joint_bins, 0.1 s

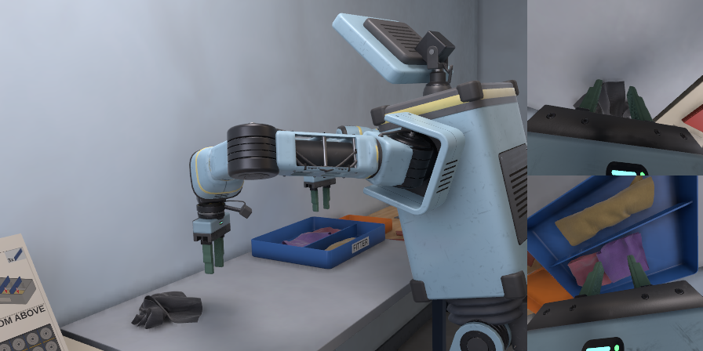R joints 102 40 -93 81 -90 86 -128, 547 -265 151, -1 0 -100, 19 98 -1, 43. L joints 122 62 -123 101 -84 72 -127, 455 381 134, 1 0 -100, -29 96 0, 45. Torso joints 496. Base. Camera -455 1352 534, 60 -79 -14, -80 -60 -5

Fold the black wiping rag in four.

128 128 128 128 128 128 128 100 128 128 128 128 128 128 128 105 128 127 136 128
